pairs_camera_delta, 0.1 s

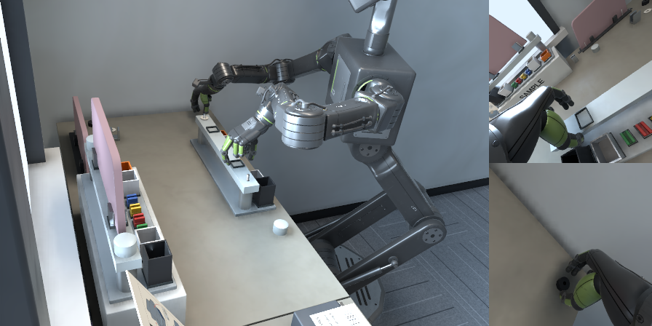R -173 -202 1868, -10 84 53, -61 -48 63, 39, tips 15 20 124, 24 73 125, 6 74 125, -10 40 66, -21 39 60. L -15 -15 1412, -9 84 53, 92 -12 36, 58, tips 15 -10 125, 23 -83 126, 6 -83 126, -10 -40 66, -22 -39 59. Base. Camera 879, 10 -84 -53

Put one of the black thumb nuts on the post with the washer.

R: position x=-1 y=+14 z=+10 rotation rx=+0.4 ry=+0.2 rz=-0.2 grip=-10 thumb thumb_x=+0 thumb_y=+5 thumb_z=+0 index index_x=+0 index_y=-5 index_z=+0 middle middle_x=+0 middle_y=-5 middle_z=+0 ring ring_x=+0 ring_y=+0 ring_z=+0 little little_x=+0 little_y=+0 little_z=+0 | L: grip=+1 thumb thumb_x=+0 thumb_y=+0 thumb_z=+0 index index_x=+0 index_y=-1 index_z=+0 middle middle_x=+0 middle_y=+0 middle_z=+0 little little_x=+0 little_y=+0 little_z=+0 | base forward=+0 left=+0 turn_left=+0.0
